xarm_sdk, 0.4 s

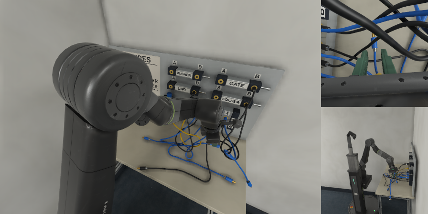R -164 -549 920, -22 -31 -92, -30 92 -24, 25. Base. Head -63 37. Camera -132 -79 1417, 36 -71 -60, -89 -45 0
arm.set_servo_cartesian([-164.4, -548.6, 919.6, -165.4, -17.4, -166.4])
arm.set_gripper_position(197)
base.move(0.0, 0.0, 0.0)
head.move(-63.1, 37.1)

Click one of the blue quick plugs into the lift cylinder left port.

arm.set_servo_cartesian([-171.9, -560.0, 883.1, -165.0, -17.5, -166.5])
base.move(0.0, -0.2, 0.0)
head.move(-62.9, 37.1)
